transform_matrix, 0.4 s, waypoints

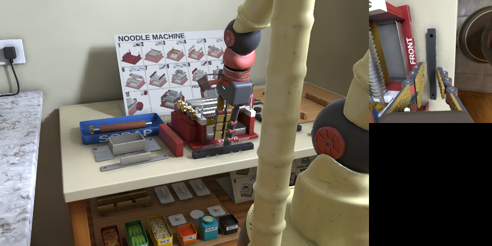R 385 60 53, 21 0 -98, -98 -2 -21, 25. Camera -359 430 432, 87 -30 -38, -32 -95 0
matrix: 0.022 -0.977 0.214 0.385 -1.000 -0.023 0.001 0.060 0.003 -0.214 -0.977 0.053; gripper: 0.025

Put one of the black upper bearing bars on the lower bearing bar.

matrix: 0.014 -0.977 0.214 0.386 -1.000 -0.014 -0.001 0.059 0.004 -0.214 -0.977 0.028
